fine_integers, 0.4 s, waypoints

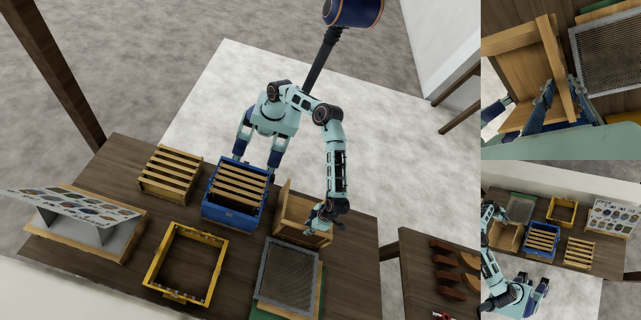R 587 329 184, 0 0 -100, 100 1 0, 33. Base. Camera 1042 -30 1228, -55 -4 -83, -29 95 15
58710,32879,18413,-22065,-22355,-21,3341,0,0,0

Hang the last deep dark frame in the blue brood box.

58735,32918,18407,-22095,-22339,-78,44,2,-16,0
